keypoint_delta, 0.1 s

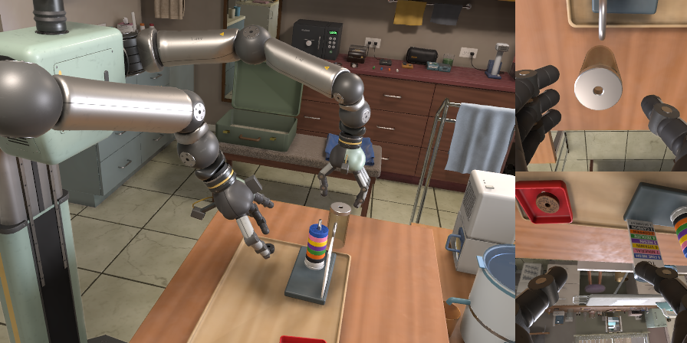R 44 533 776, 57 82 -1, 1 0 100, 62, tips 0 -41 145, 23 103 129, 0 39 147, -23 102 129. L 263 595 1092, 0 100 0, -94 0 34, 75, tips 0 47 145, 23 -45 147, 0 -46 147, -23 -46 147. Base. Camera 760, 3 44 90, 100 -6 0

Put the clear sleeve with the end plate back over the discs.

R500500500501501495501501504t500500500i500500500m500500500r500500500 L507517510495500501504500500t500500500i500500500m500500499r500500500 B500500500
